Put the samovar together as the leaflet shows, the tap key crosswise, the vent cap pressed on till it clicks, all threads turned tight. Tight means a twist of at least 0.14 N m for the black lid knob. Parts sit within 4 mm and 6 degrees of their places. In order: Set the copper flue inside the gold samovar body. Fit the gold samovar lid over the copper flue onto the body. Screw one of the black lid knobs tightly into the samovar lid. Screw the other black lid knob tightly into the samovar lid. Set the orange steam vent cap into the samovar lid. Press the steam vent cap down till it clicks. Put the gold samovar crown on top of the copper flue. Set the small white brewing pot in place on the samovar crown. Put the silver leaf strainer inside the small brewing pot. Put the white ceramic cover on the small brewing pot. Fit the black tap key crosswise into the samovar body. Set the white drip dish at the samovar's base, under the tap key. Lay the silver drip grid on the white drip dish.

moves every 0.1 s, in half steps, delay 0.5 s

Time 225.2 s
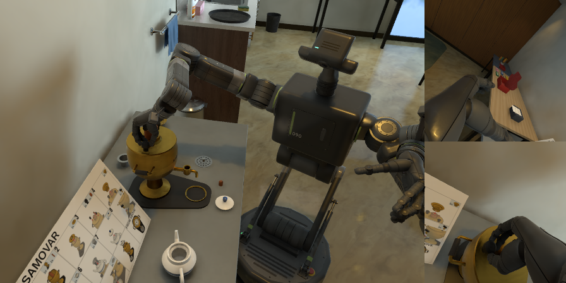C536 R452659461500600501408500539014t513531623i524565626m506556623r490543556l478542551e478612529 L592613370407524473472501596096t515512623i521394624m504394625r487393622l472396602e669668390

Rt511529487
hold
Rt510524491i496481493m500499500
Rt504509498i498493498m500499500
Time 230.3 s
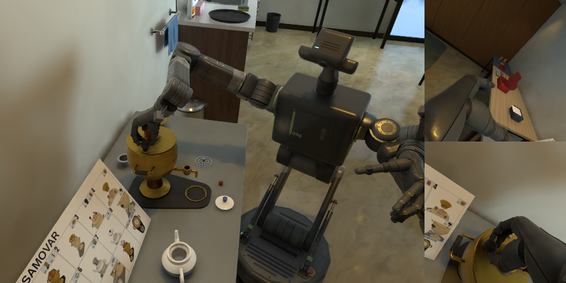C536 R452659460500600500403500524019t511532623i525571625m506562624r490541556l478542551e478614533 L592613370407524473472501596096t515512623i521394624m504394625r487393622l472396602e669668390

Ri500496500m500498500r500500502l500500502
Rr500500502
Rr500500502
Rr500500502l500500502
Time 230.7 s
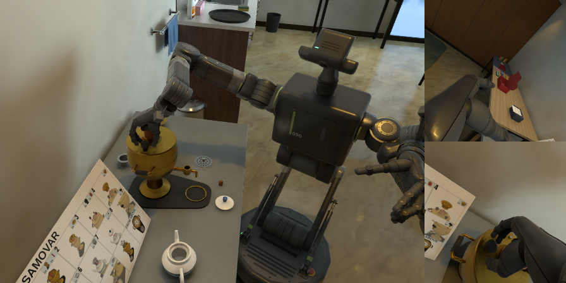C536 R452658460500600500403500524042t514520624i524578625m506575625r490540561l478540555e478614533 L592613370407524473472501596096t515512623i521394624m504394625r487393622l472396602e669668390

R501496502r500500502
R501486502r500500502
R501472502l501499501
R503464500
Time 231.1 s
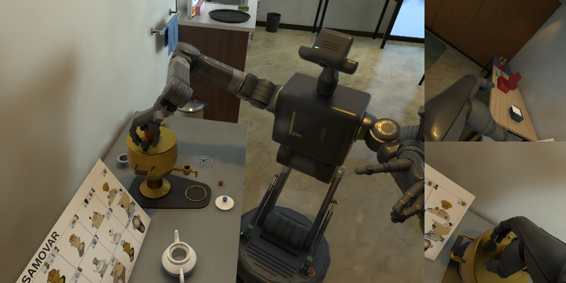C536 R452658460500600500403500524038t515520624i524573625m506573625r490540564l478540558e478614533 L592613370407524473472501596096t515512623i521394624m504394625r487393622l472396602e669668390

R503462500
R501462502
R501462502
R498474497
R494486495
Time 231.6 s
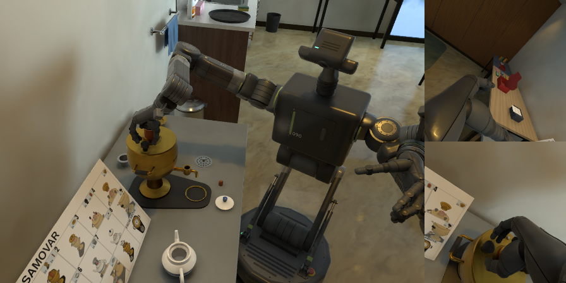C536 R452655460500600500403500524038t515520624i524573625m506573625r490540566l479539560e478613533 L592613370407524473472501596096t515512623i521394624m504394625r487393622l472396602e669668390

R494496495
hold
R500498500
hold
